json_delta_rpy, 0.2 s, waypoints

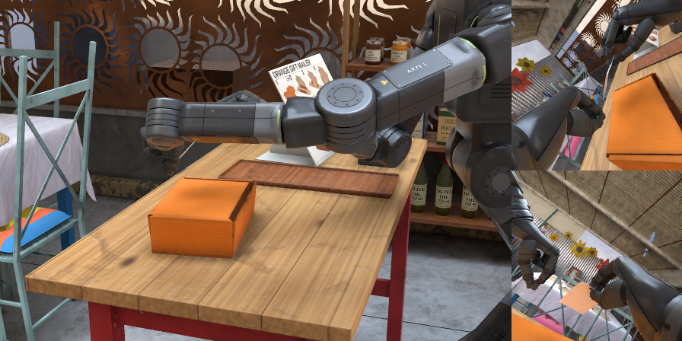R 546 27 234, 88 -11 -47, 47 -6 88, 0, tips 14 40 124, 23 51 124, 5 51 125, -10 43 56, -22 42 51. L 625 130 172, 9 -41 -91, -20 88 -42, 0, tips 15 -43 123, 24 -49 125, 5 -49 125, -10 -43 56, -22 -42 51. Base. Camera 403 1465 574, 4 -96 -29, -100 -4 0

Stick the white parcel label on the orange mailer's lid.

{"right": {"position": {"x": -0.2, "y": -0.5, "z": -18.6}, "thumb": {"thumb_x": 0.8, "thumb_y": 9.4, "thumb_z": -3.5}, "index": {"index_x": -1.3, "index_y": -5.4, "index_z": -2.4}, "middle": {"middle_x": -0.2, "middle_y": -5.7, "middle_z": -3.0}, "ring": {"ring_x": -0.2, "ring_y": -0.6, "ring_z": -0.2}, "little": {"little_x": 0.3, "little_y": 0.0, "little_z": -0.1}}, "left": {"position": {"x": 0.1, "y": 0.2, "z": -0.1}, "rotation": {"roll": 0.1, "pitch": 0.0, "yaw": 0.0}, "thumb": {"thumb_x": 1.4, "thumb_y": -11.8, "thumb_z": -4.6}, "index": {"index_x": -1.8, "index_y": 5.5, "index_z": -2.4}, "middle": {"middle_x": -0.2, "middle_y": 5.6, "middle_z": -2.8}, "ring": {"ring_x": -0.4, "ring_y": 0.3, "ring_z": -0.2}, "little": {"little_x": 0.6, "little_y": -0.1, "little_z": 0.7}}, "base": {"forward": 0.0, "left": -0.1, "turn_left": 0.0}}
